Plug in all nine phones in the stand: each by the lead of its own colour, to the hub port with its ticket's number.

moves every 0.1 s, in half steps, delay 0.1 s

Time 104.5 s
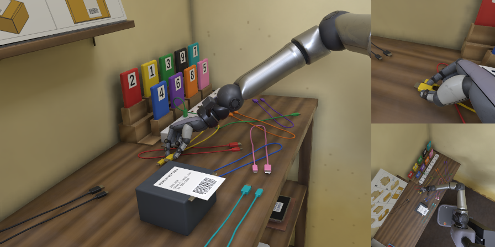C522 R484598440460572443418500558004t513528605i513552606m506537555r492534549e587533455

R500492496
hold
hold
hold
R504476498502498498500t500509497i501491497
R512454501506492496500i501490497m500500499r500501499
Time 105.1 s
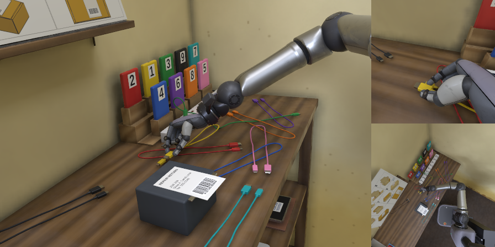C522 R484596440460572443418500558004t513528605i513552606m506537555r492535549e588533455

R522446501515482491500t501509497
R534458502523472487500t501511497i502489497r500501498
R540472504527466485500t501510497i501490497m500501499
R542480508529464486500
R541482512531462486500
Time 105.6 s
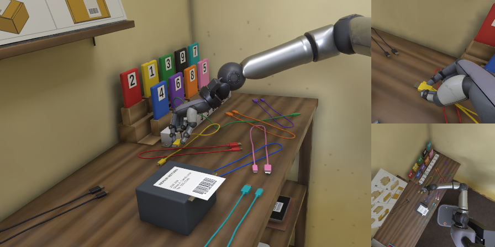C522 R490588442474581448411500545004t513528604i513552606m506538554r492536547e594535455

R541484516533462488500
R539488520533462490500
R537490522532464492500
R533490526534464494500
R531490528534464494500
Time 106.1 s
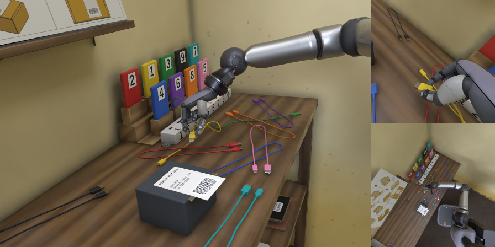C522 R498586446492593463402500520004t513528604i513552606m506538553r492536547e599537454

R528492530534464496500
R524492531534464498500
R522494531534464500500
R518492533534464502500
R514494533534464504500
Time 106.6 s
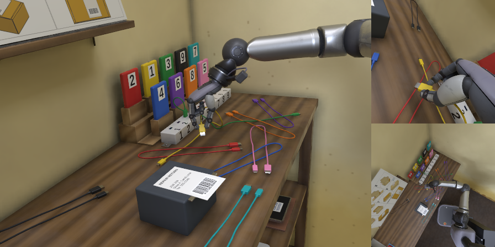C522 R504585453500599486400499495004t513528604i513552606m506538553r492536547e601538454

R512494533534464506500
R508494532534464508500
R504494534534464510500
R500494532534464510500
R498496532531464512500
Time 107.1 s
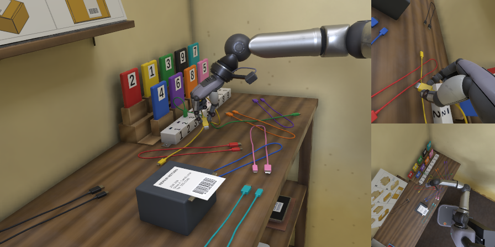C522 R506584461495599509405499469004t513528604i513552606m506538553r492536547e602538453

R494496528531464514500
R492496528529464516500
R491496526529462518500
R489496523529462520500
R485498521527464521500
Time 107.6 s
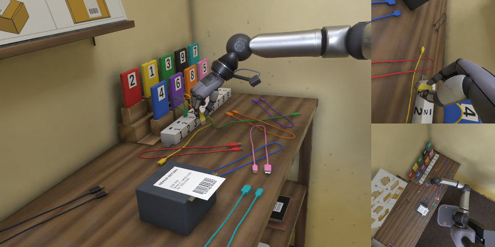C522 R504583468480594527416498445004t513528604i513552606m506538553r492536547e603539453

R483498519527464523500
R481498517525464523500
R481498515525464525500
R479500511523464525500
R477500509521464527500
